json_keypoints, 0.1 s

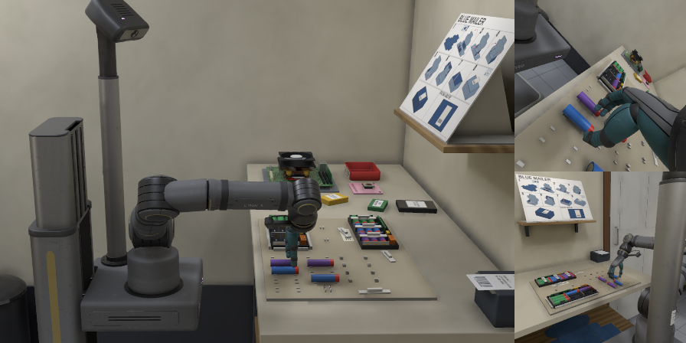R 403 -109 50, -1 1 -100, 0 100 1, 39, tips 13 14 104, 20 65 105, 5 65 105. Base. Camera 264 -1561 668, 3 96 -27, 100 -3 1
{"arm": {"points": [403.9, -110.1, 169.6, 403.1, -138.5, 49.4, 403.2, -79.9, 49.9], "thumb": [12.5, 13.5, 104.4], "index": [20.4, 64.6, 105.4], "middle": [5.1, 64.9, 105.0]}, "base": [0.0, 0.0, 0.000]}

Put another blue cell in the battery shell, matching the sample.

{"arm": {"points": [403.7, -110.9, 169.4, 403.0, -140.2, 49.4, 403.0, -81.8, 49.3], "thumb": [13.0, 13.2, 104.0], "index": [20.4, 64.8, 104.9], "middle": [5.1, 65.0, 105.0]}, "base": [0.0, -0.1, 0.000]}
